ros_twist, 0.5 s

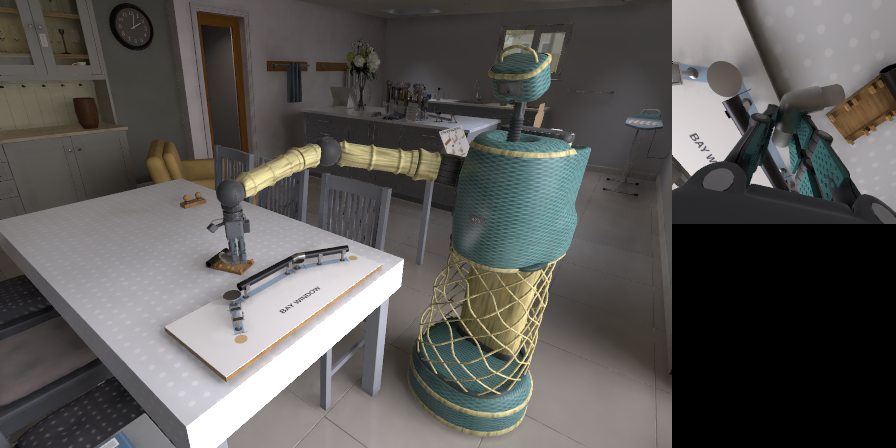R 937 -437 869, -2 1 -100, -45 -89 0, 26. Base. Camera 1385 609 1483, -59 -70 -40, -77 64 2

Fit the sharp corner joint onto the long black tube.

twist: {linear: {x: 0.093, y: 0.108, z: 0.001}, angular: {x: 0.02, y: 0.02, z: -1.20}}
gripper: {position: 0.000}
cmd_vel: {linear: {x: 0.000, y: 0.000}, angular: {z: 0.000}}
